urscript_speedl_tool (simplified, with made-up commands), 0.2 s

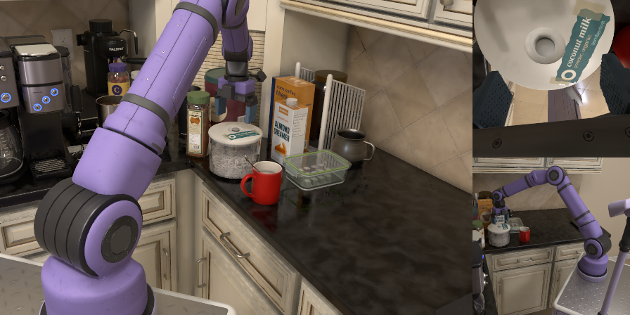R 17 455 1267, 1 100 -1, 81 -1 -58, 94. Camera 641, 2 42 91, 100 -4 0

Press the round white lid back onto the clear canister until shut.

speedl(in_tool([-0.130, 0.046, -0.136, 0.00, 0.00, 0.00]), a=5)
rq_move(1)
